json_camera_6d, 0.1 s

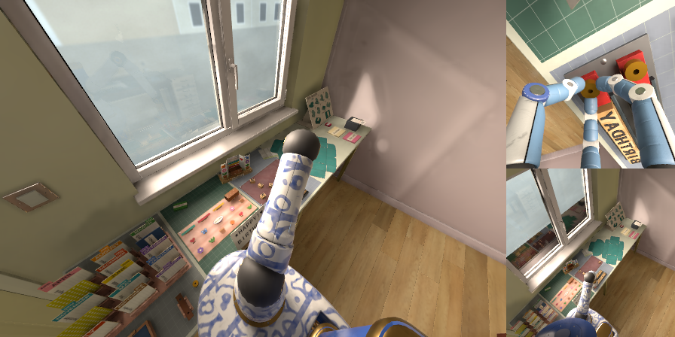R 158 240 926, 0 72 70, 19 -68 71, 17, tips 0 -17 145, 14 8 146, -15 9 146. Base. Head -46 44. Camera 1609, 0 -72 -69
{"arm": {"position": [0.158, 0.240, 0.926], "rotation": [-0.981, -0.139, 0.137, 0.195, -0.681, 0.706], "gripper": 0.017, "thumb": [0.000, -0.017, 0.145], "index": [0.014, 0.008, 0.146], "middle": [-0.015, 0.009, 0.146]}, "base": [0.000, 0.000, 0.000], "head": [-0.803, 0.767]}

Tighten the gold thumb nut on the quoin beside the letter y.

{"arm": {"position": [0.160, 0.240, 0.926], "rotation": [-0.864, -0.353, 0.359, 0.503, -0.600, 0.622], "gripper": 0.003, "thumb": [0.000, 0.000, 0.137], "index": [-0.010, -0.001, 0.130], "middle": [0.007, -0.007, 0.130]}, "base": [0.000, 0.000, 0.000], "head": [-0.802, 0.767]}
